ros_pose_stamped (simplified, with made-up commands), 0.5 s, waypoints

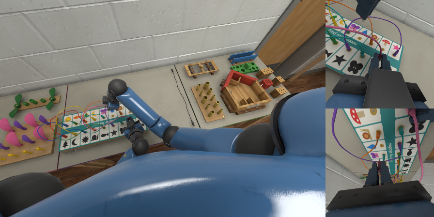R 465 211 162, 15 46 -87, -99 1 -17, 11. L 391 121 105, 84 25 -49, 33 -94 8, 11. Base. Camera 92 -12 769, 45 -9 -89, -20 -98 0
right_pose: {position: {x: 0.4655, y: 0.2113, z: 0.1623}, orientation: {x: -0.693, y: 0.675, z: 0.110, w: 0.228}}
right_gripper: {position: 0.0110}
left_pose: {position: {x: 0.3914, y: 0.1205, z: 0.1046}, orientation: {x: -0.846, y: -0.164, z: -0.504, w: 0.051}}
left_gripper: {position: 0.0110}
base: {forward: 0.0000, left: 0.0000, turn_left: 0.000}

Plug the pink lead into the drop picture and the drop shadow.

right_pose: {position: {x: 0.4725, y: 0.2234, z: 0.0930}, orientation: {x: -0.697, y: 0.668, z: 0.185, w: 0.183}}
right_gripper: {position: 0.0008}
left_pose: {position: {x: 0.3963, y: 0.1210, z: 0.0891}, orientation: {x: -0.848, y: -0.168, z: -0.493, w: 0.097}}
left_gripper: {position: 0.0000}
base: {forward: 0.0000, left: -0.0001, turn_left: 0.000}
